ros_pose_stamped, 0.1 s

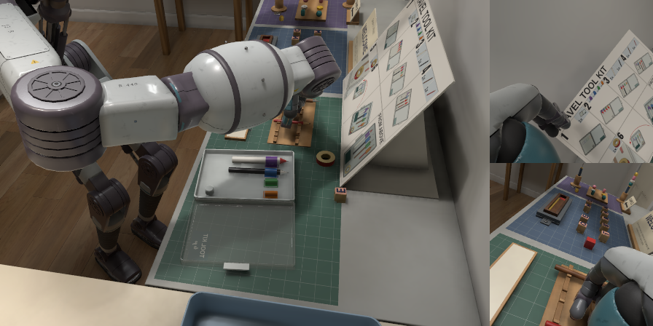R 601 157 20, -17 -7 -98, -39 92 0, 3, tips 24 41 133, 27 75 136, 9 54 93. L 570 407 368, 0 0 -100, -100 0 0, 119, tips 21 14 152, 30 -130 154, 6 -130 154. Camera 1068 -568 643, -48 57 -66, 78 62 -3
right_pose: {position: {x: 0.6010, y: 0.1571, z: 0.0198}, orientation: {x: 0.197, y: -0.976, z: 0.016, w: 0.091}}
right_gripper: {position: 0.0034}
right_thumb: {thumb_x: 0.0245, thumb_y: 0.0410, thumb_z: 0.1329}
right_index: {index_x: 0.0269, index_y: 0.0752, index_z: 0.1356}
right_middle: {middle_x: 0.0085, middle_y: 0.0544, middle_z: 0.0930}
left_pose: {position: {x: 0.5695, y: 0.4074, z: 0.3679}, orientation: {x: 0.707, y: -0.707, z: 0.000, w: 0.000}}
left_gripper: {position: 0.1190}
left_thumb: {thumb_x: 0.0214, thumb_y: 0.0135, thumb_z: 0.1519}
left_index: {index_x: 0.0299, index_y: -0.1296, index_z: 0.1536}
left_middle: {middle_x: 0.0058, middle_y: -0.1301, middle_z: 0.1545}

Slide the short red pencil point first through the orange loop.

right_pose: {position: {x: 0.6003, y: 0.1576, z: 0.0088}, orientation: {x: 0.198, y: -0.976, z: 0.016, w: 0.091}}
right_gripper: {position: 0.0028}
right_thumb: {thumb_x: 0.0244, thumb_y: 0.0413, thumb_z: 0.1329}
right_index: {index_x: 0.0268, index_y: 0.0755, index_z: 0.1357}
right_middle: {middle_x: 0.0085, middle_y: 0.0544, middle_z: 0.0931}
left_pose: {position: {x: 0.5696, y: 0.4074, z: 0.3679}, orientation: {x: 0.707, y: -0.707, z: 0.000, w: 0.000}}
